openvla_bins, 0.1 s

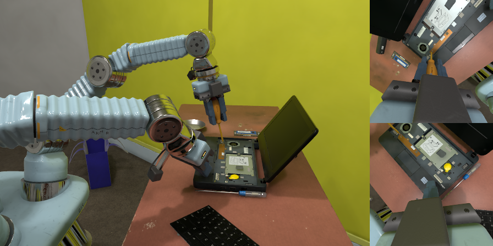R 50 115 722, 43 56 71, 74 24 -63, 0. L 97 -14 871, 24 92 31, -92 32 -24, 25. Camera 415, -1 -93 -37

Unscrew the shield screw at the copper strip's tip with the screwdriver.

128 128 128 128 128 128 1 128 128 127 118 87 114 0
